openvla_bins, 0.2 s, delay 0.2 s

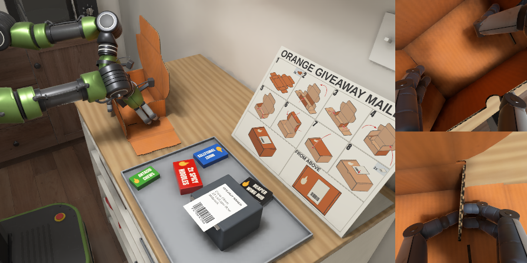R -151 -46 1062, 46 57 68, 40 55 -73, 0, tips 0 -7 128, 12 11 130, -12 8 125. L -269 -122 1110, 16 81 56, -27 58 -77, 126, tips 0 76 145, 12 -74 147, -12 -66 150. Base. Camera 624, 1 -79 -62

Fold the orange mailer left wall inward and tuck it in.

128 128 128 128 128 128 0 128 128 128 128 128 128 128 128 128 126 127 133 128 128 128 255 128 128 128 128 128 128 128 125 126 128 128 128
